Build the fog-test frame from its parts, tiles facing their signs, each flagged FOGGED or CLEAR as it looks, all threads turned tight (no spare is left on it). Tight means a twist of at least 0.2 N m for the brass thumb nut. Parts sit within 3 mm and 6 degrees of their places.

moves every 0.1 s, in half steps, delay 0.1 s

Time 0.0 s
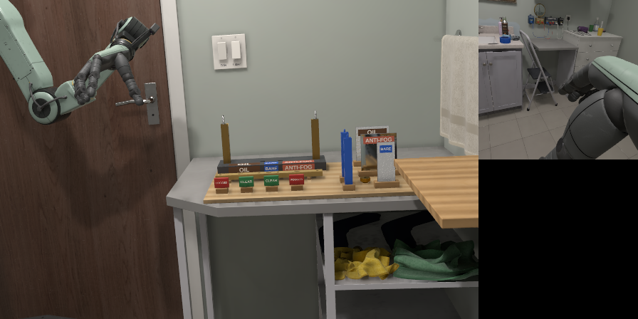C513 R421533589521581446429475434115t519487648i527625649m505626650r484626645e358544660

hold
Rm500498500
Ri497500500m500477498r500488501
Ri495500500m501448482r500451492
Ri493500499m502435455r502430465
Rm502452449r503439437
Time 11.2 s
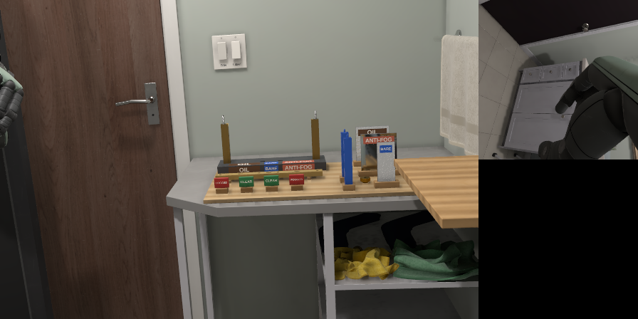C513 R375538511472580447587498450029t520523649i520589650m508553589r487548580e333552605

B558500499
B560500499
B561500499
B562500498
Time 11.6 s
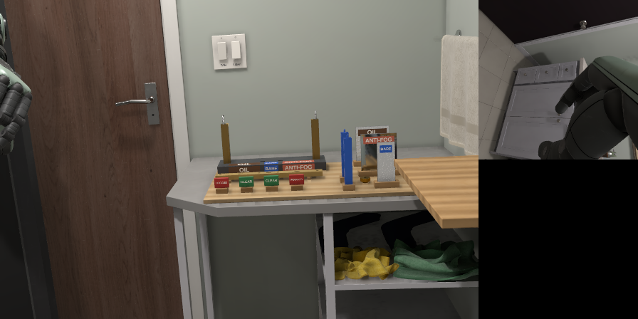C513 R387538488471580447586498450029t520523649i520589650m508553589r487548580e345552582

B564500498
B565500498
B564500499
B563500499
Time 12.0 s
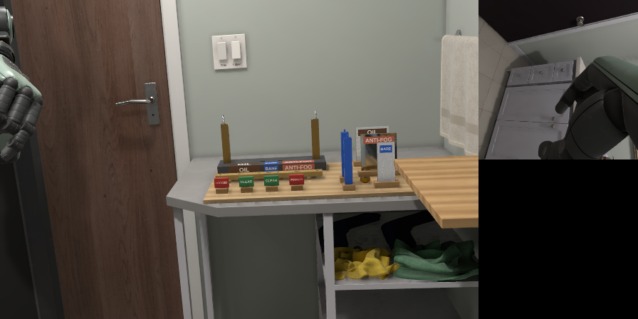C513 R402539459471580447586498449029t520523649i520589650m508553589r487548580e363552551

B563500499
B562500498
B560500498
B558500499
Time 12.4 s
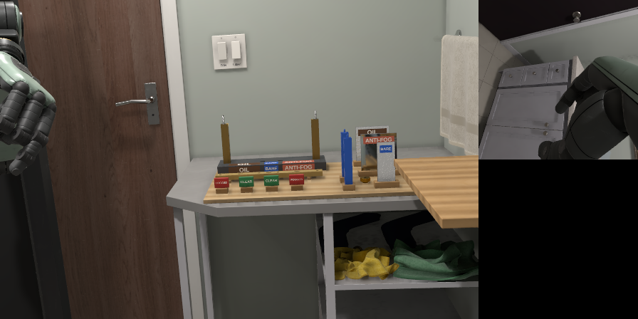C513 R414538438471580447586498449029t520523649i520589650m508553589r487548580e373552532

B555500499
B552500499
B549500499
B546500499
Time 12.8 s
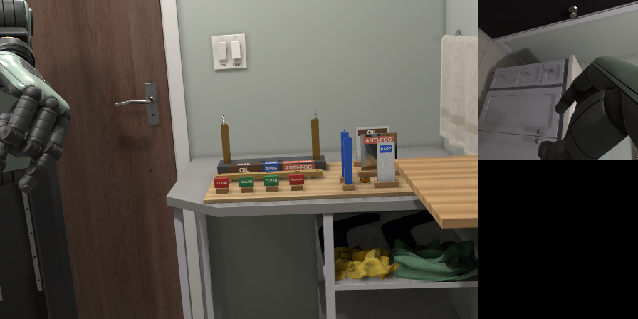C513 R425539415471580448586498449029t520523649i520589650m508553589r487548580e384552510

B541500499
B537500499
B532500499
B528500500
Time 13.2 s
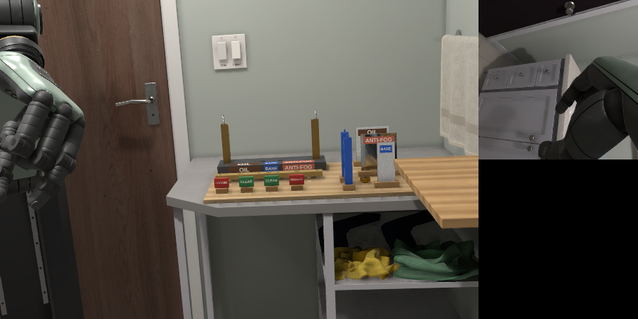C513 R434539398471580448586498448029t520523649i520589650m508553589r487548580e393552494

B523500500
B517500500
B512500500
B507500500
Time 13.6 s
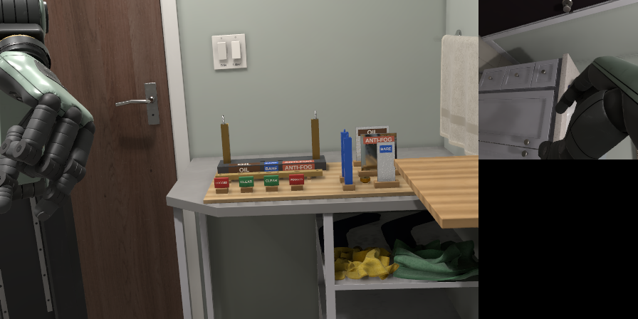C513 R439539389470580448586498448029t520523649i520589650m508553589r487548580e399552483

hold
B501500503
B502500508
B504500514
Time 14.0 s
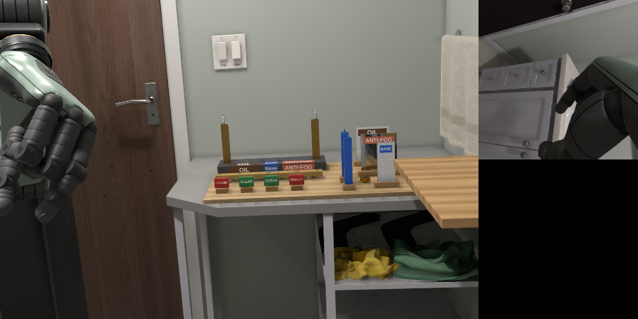C513 R440538388471580448586498449029t520523649i520589650m508553589r487548580e399552483

B505500518
B507500521
B508500525
B509500530
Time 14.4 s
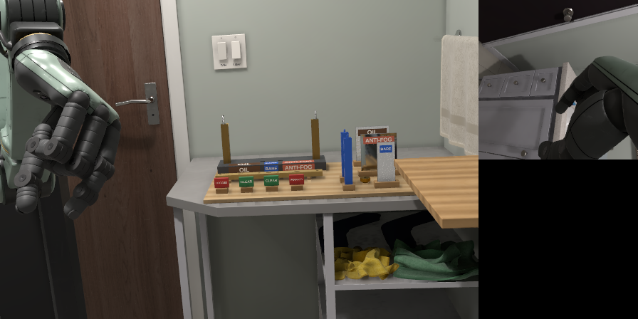C513 R448539389473580446588498453029t520523649i520589650m508553589r487548580e402552482

R502500501 B511500534
B513500538
B513500542
B514501545
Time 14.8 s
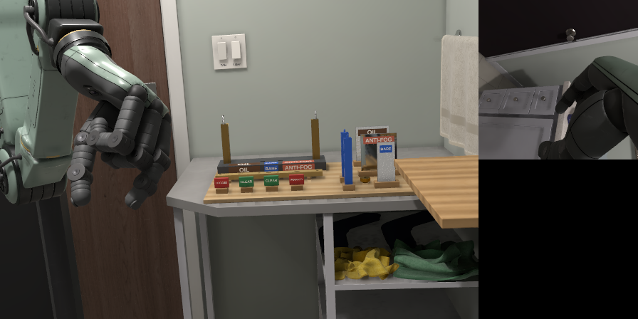C513 R465538393480580443593498464029t520523649i520589650m508553589r487548580e410552479

B516501548
B517501551
R502500501 B517501554
B518501557
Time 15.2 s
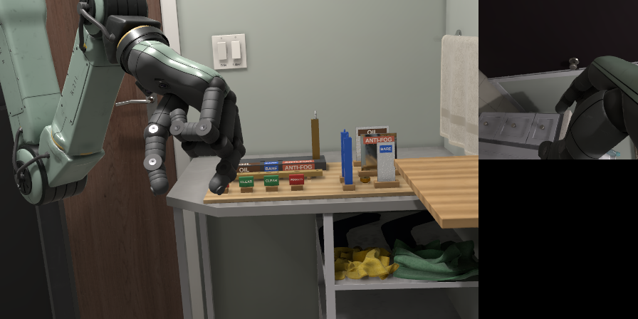C513 R484538400488580441597498477029t520523649i520589650m508553589r487548580e417552478

B519501559
B520501561
B521501563
B521501566
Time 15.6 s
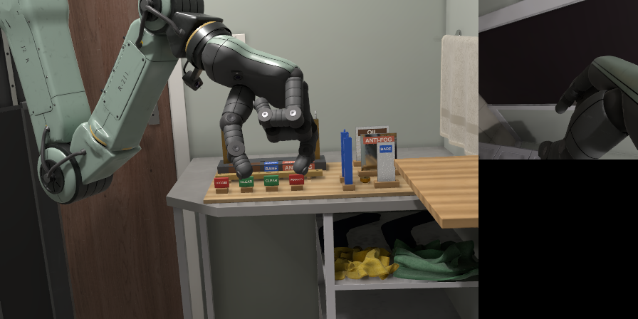C513 R511538416500580440600498497029t520523649i520589650m508553589r487548580e430552479

B521501567
B522502568
R499500502 B522502569
B522502568
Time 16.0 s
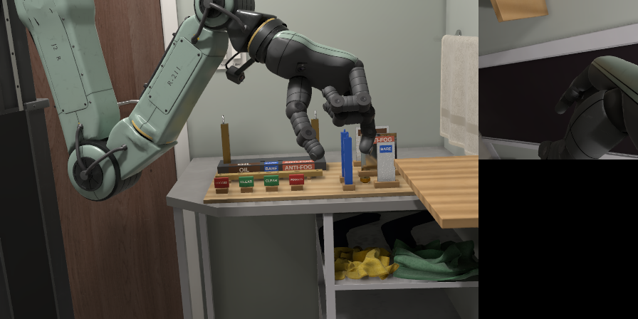C513 R535538438513580441598498519029t520523649i520589650m508553589r487548580e443552482

B522502567
B523502568
B522502567
B522502567
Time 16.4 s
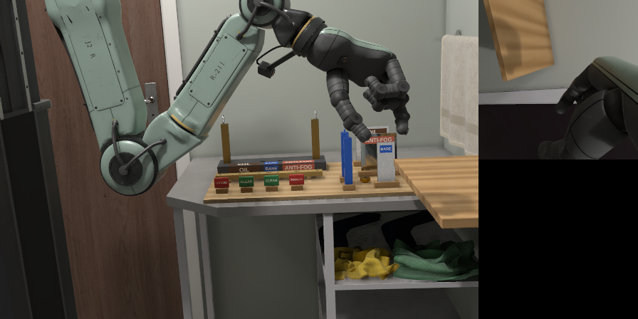C513 R551538461524580445593498537029t520523649i520589650m508553589r487548580e451552486

B522502566
B521502565
B520502563
B520502562
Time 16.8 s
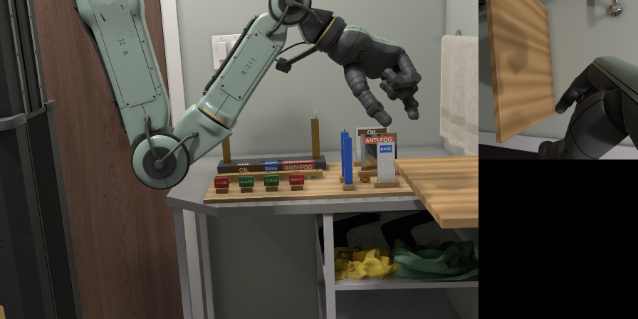C513 R564539490535580451583498556029t520523649i520589650m508553589r487548580e461552493

B520501559
B519501557
B517501556
B517501554
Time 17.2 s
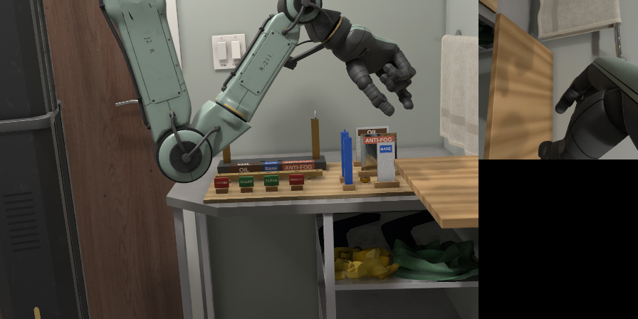C513 R571539517543580458571498570029t520523649i520589650m508553589r487548580e469552501

B516501550
B515501547
B513501543
R501500498 B512501539
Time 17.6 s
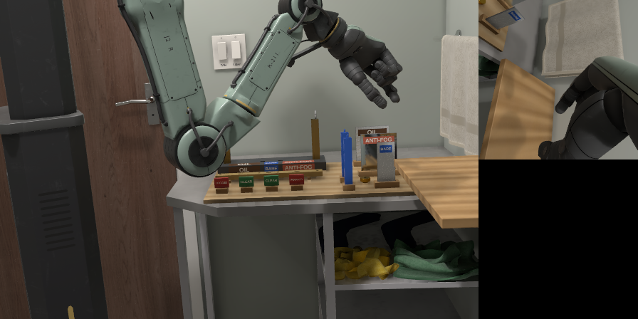C513 R572539541550580466559498581029t520523649i520589650m508553589r487548580e474552509

B511501536
B510501532
B509501527
B508501524
